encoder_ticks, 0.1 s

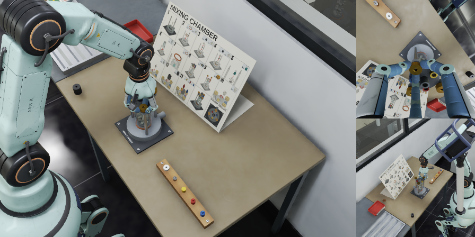R joints -9 8 123 -2 38 -94, 359 57 188, 0 0 -100, -24 97 0, 21, tips 0 -19 146, 17 9 146, -16 9 146. Torso joints 219. Base. Camera -9 -684 1235, 33 49 -81, 82 -57 -1
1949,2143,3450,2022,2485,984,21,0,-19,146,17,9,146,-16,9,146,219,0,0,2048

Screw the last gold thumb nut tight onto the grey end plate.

1948,2142,3448,2022,2491,1302,7,0,-10,143,7,4,141,-6,3,141,219,0,0,2048
